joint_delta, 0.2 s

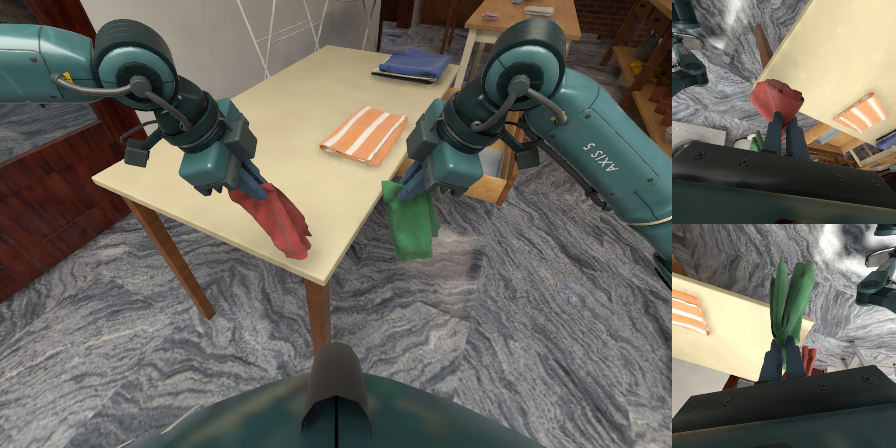R joints 65 36 -47 115 -107 99 -26, 458 -105 353, 27 31 -91, -96 1 -28, 7. L joints 118 46 -112 115 -80 57 -27, 462 117 352, 27 -32 -91, 96 -1 29, 8. Torso joints 377. Base. Head 0 46. Camera 110 0 637, 70 0 -72, 0 -100 0

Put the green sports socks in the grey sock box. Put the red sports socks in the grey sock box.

R500501500500500499499500 L500499500499500500501501 B503469520 E501500
